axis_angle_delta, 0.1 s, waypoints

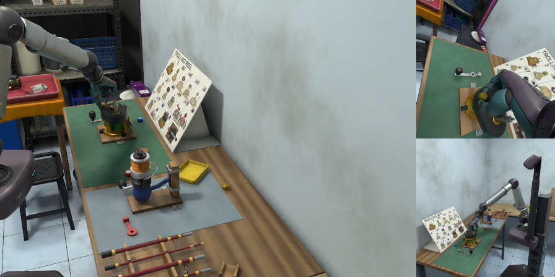R 324 438 128, 1 0 -100, 28 96 1, 11, tips 16 28 124, 15 65 126, 6 44 69, -10 41 63, -21 41 57. Base. Camera 639 -1053 794, 5 88 -48, 100 -5 3

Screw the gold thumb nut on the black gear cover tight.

position: 0.0 0.0 0.0; rotation: -0.28 0.96 -0.03 0.5; gripper: 0.5; thumb: -1.5 0.5 0.0; index: 1.4 -0.5 0.0; middle: 0.0 0.0 -0.1; ring: 0.0 0.0 -0.1; little: 0.0 0.0 0.0
base: 0.0 0.0 0.0
